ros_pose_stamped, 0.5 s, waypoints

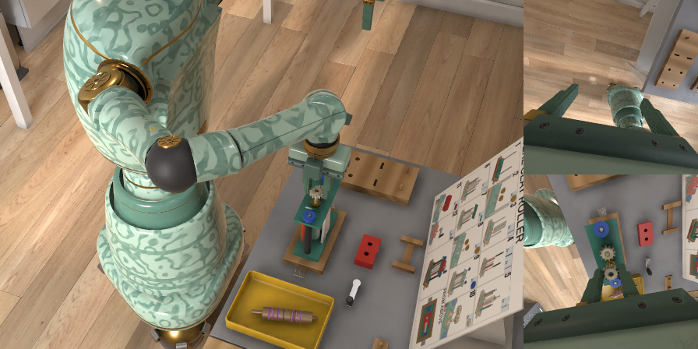R 520 -204 185, 0 -2 -100, 100 -1 0, 28. L 489 296 270, 0 0 -100, 0 -100 0, 110. Base. Camera 769 -1088 1280, -25 61 -75, 93 37 -2
right_pose: {position: {x: 0.5201, y: -0.2036, z: 0.1846}, orientation: {x: 0.712, y: 0.702, z: -0.007, w: 0.007}}
right_gripper: {position: 0.0284}
left_pose: {position: {x: 0.4892, y: 0.2959, z: 0.2701}, orientation: {x: 1.000, y: 0.000, z: 0.001, w: 0.002}}
left_gripper: {position: 0.1100}
base: {forward: 0.0000, left: 0.0000, turn_left: 0.000}

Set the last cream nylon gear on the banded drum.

right_pose: {position: {x: 0.5201, y: -0.2041, z: 0.1594}, orientation: {x: 0.771, y: 0.637, z: -0.004, w: 0.003}}
right_gripper: {position: 0.0196}
left_pose: {position: {x: 0.4892, y: 0.2958, z: 0.2700}, orientation: {x: 1.000, y: 0.000, z: -0.002, w: 0.000}}
base: {forward: -0.0001, left: 0.0001, turn_left: 0.001}
